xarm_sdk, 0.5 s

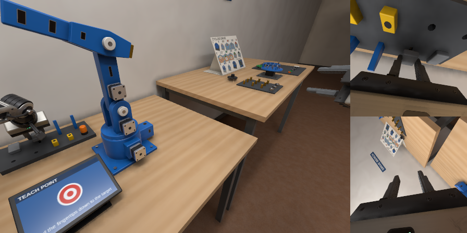R 640 -253 304, 86 45 -22, -38 29 -88, 48. L 475 706 52, 29 49 -82, -86 51 0, 33. Base. Head 15 30. Camera 127 23 433, 84 22 -50, 26 -97 0
right.set_servo_cartesian([640.5, -253.3, 303.9, -104.3, 24.8, -68.6])
right.set_gripper_position(369)
left.set_servo_cartesian([475.1, 706.4, 52.1, 179.9, 35.0, -120.9])
left.set_gripper_position(254)
base.move(0.0, 0.0, 0.0)
head.move(15.0, 30.0)

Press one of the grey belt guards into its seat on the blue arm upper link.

left.set_servo_cartesian([459.5, 680.1, 78.5, 178.3, 38.6, -123.4])
left.set_gripper_position(172)
